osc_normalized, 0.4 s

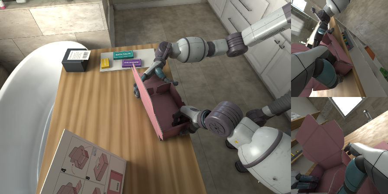R 776 -114 45, -19 94 -28, 98 20 1, 119, tips 21 -41 132, 30 157 133, 6 157 135. L 716 94 30, 33 15 -93, -19 98 9, 3, tips 22 -49 151, 29 -73 153, 6 -72 153. Base. Camera 897 404 723, -7 -59 -81, -99 14 -2

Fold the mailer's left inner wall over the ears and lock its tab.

[-0.001, 0.024, 0.008, 0.000, 0.000, 0.000, -1.00, 0.000, 0.000, 0.000, 0.000, 0.000, 0.000, 0.000, -0.012, 0.011, 0.000, 0.000, 0.000, 0.000, 0.000, 0.000, 1.00, 0.000, 0.000, 0.000, 0.000, 0.000, 0.000, 0.000, 0.000, 0.000, 0.000, 0.000, 0.000]
